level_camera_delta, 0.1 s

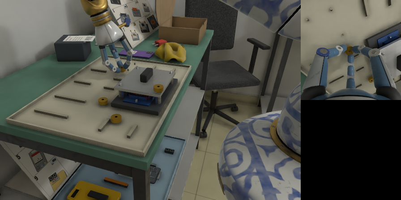R -97 308 747, 31 95 1, 31 -9 -95, 17, tips 0 -21 146, 11 5 144, -15 8 145. Base. Camera 1208, 0 51 86, 100 1 0

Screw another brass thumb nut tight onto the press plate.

R500507499500500500484t500523488i486490490m518481485 B500500500
